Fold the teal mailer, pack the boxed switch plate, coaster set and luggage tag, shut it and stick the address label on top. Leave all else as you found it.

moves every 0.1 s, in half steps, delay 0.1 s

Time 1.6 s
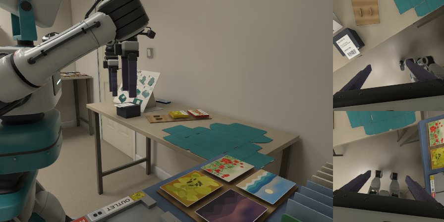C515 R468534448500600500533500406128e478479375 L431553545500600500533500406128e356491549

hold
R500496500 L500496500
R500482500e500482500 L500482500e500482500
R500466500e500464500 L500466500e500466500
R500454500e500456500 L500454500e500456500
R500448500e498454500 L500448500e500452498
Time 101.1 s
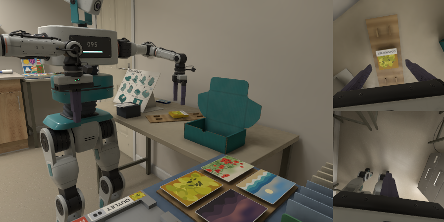C515 R416564457500600500432500427000e357495410 L520577599500600500529500404124e466495649

L502504500
L500502500
hold
hold
L500524500500500500496
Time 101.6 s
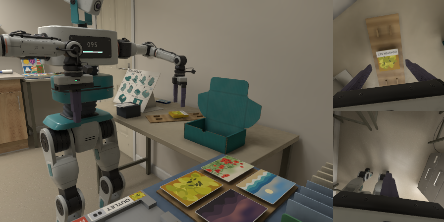C515 R416564457500600500432500427000e357495411 L521578599500600500529500404124e466495649

L498550500
L500562500
L500562500
L500550500500500500496e517506494
L498534500500500500495
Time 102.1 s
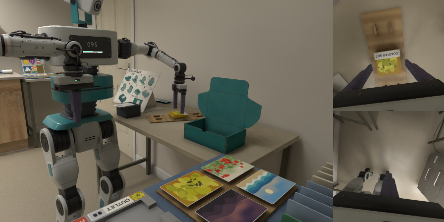C515 R416564457500600500432500427000e357495411 L520591599500600500529500404118e471495647

L500516500
hold
hold
L500500500500500500496
hold
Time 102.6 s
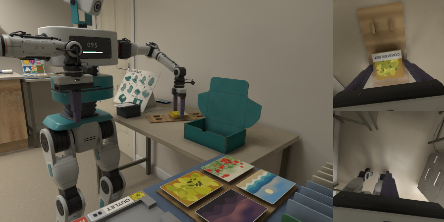C515 R416564457500600500432500427000e357495411 L520595599500600500529500404111e471495647

L500500500500500500496
hold
L500500500500500500496
hold
L500500500500500500496
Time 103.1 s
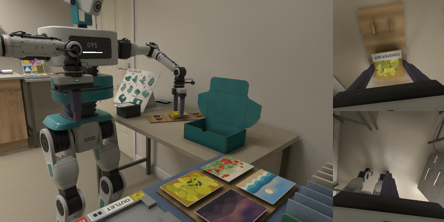C515 R416564457500600500432500427000e357495411 L520595599500600500529500404103e471495647

hold
L500500500500500500496
hold
L500494500
L500470500
L499442496
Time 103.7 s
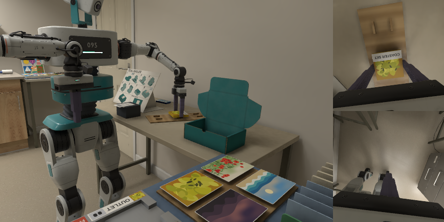C515 R416564457500600500432500427000e357495411 L520592600500600500529500404100e470495647

L498418484
L497408470e495504503
L495424444500494500500e520510491
L493448417500488500500
L493474401500486502500
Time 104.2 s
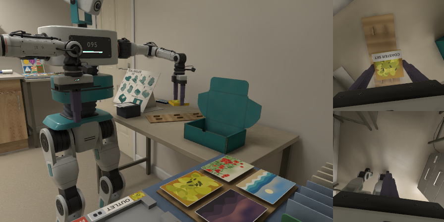C515 R416564457500600500432500427000e357494411 L519573590501600500532500405100e469496648

L494490395500488500500
L497498392498488500500
L499500393498486500500
L506500394498486500500
L510500395498486500500
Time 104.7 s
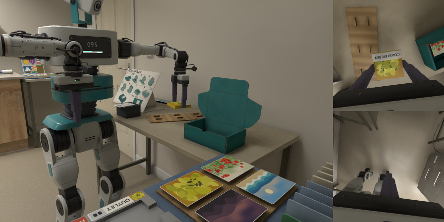C515 R416564457500600500432500427000e357495411 L519571559500600501545501411100e496496629

L518500395498486500500
L527498397500488498500e563496409
L538498401500488498500e554492407
L550498406498486499500e542494410
L560500414498486499500
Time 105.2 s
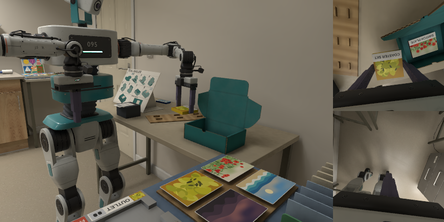C515 R416564457500600500432500427000e357494411 L526571534499600501555501416100e510495609

L569500420500488498500
L575500425500488498500
L578502428498486499500
L578506432498486499500e509502407
L576508437500488498500
